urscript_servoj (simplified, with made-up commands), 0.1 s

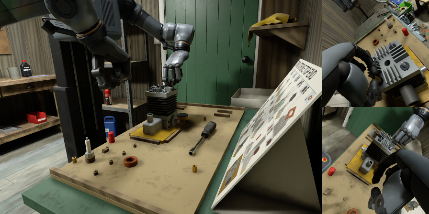R joints 11 62 -12 109 98 -83 -67, 464 -289 216, 0 0 -100, -5 100 0, 0, tips 17 34 107, 25 58 109, 6 44 75, -13 40 67. L joints 38 42 -55 111 67 -59 -22, 481 1 177, 1 1 -100, -11 99 1, 0, tips 17 -36 107, 25 -57 109, 6 -44 65, -13 -42 58. Torso joints 800. Base. Camera 848 -650 301, -53 81 -26, 84 54 -5
right: servoj([0.1876, 1.0738, -0.2120, 1.8968, 1.7018, -1.4528, -1.1685])
right: rq_move(255)
right: set_thumb([0.017, 0.034, 0.107])
right: set_index([0.025, 0.058, 0.109])
right: set_middle([0.006, 0.044, 0.075])
right: set_ring([-0.013, 0.040, 0.067])
left: servoj([0.6550, 0.7323, -0.9543, 1.9313, 1.1764, -1.0369, -0.3910])
left: rq_move(255)
left: set_thumb([0.017, -0.036, 0.107])
left: set_index([0.025, -0.057, 0.109])
left: set_middle([0.006, -0.044, 0.065])
left: set_ring([-0.013, -0.042, 0.058])
set_torso([0.800])
set_base([0.000, 0.000, 0.0000])

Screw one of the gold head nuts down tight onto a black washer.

right: set_index([0.025, 0.058, 0.108])
left: servoj([0.8092, 0.6410, -0.9606, 1.7071, 1.5580, -1.2603, -1.0087])
left: set_thumb([0.019, -0.043, 0.104])
left: set_index([0.025, -0.052, 0.106])
left: set_middle([0.006, -0.044, 0.063])
left: set_ring([-0.013, -0.042, 0.057])
set_base([0.000, 0.000, 0.0006])
